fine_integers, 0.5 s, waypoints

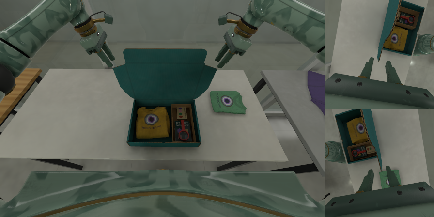R 557 -244 350, 0 27 -96, 100 -1 0, 35. L 563 224 350, -1 -28 -96, -100 0 1, 34. Base. Head 0 57. Camera 101 0 690, 54 0 -84, 0 -100 0
55662,-24390,34965,-20843,-20613,-2894,3523,56322,22440,34991,20697,-20659,2864,3442,0,0,0,-5,10002

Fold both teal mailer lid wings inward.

55788,-24036,33962,-20925,-20588,-2926,3123,56400,22097,34074,20756,-20689,2935,3142,5,-4,-1,-5,9982
